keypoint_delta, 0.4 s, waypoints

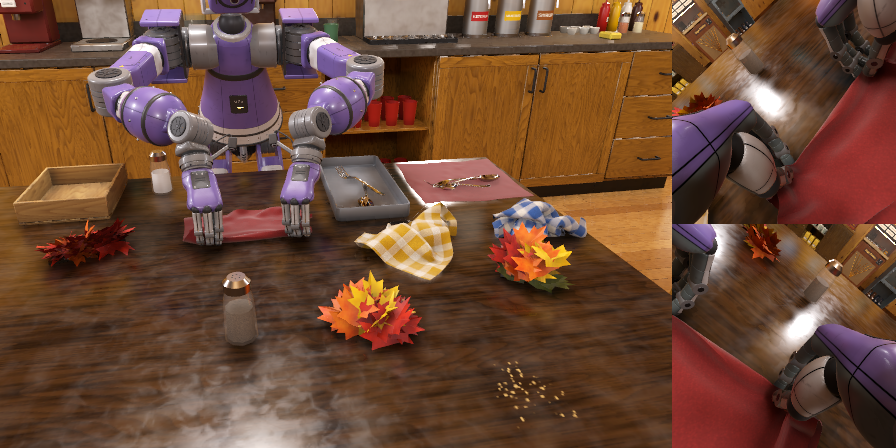R -246 487 936, 0 100 0, 31 0 -95, 0, tips 17 44 122, 20 57 126, 4 54 124, -12 53 122. L -86 487 972, 0 100 0, 16 0 99, 0, tips 15 -45 122, 21 -57 125, 4 -56 124, -13 -55 122. Base. Camera 1258, 0 44 90, 100 0 0

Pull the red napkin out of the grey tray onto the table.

R500500500495500514505500486t498487503i501504499m500508502r500509500 L500500500502500514497500486t500514503i500496501m500494501r500494500 B500500500
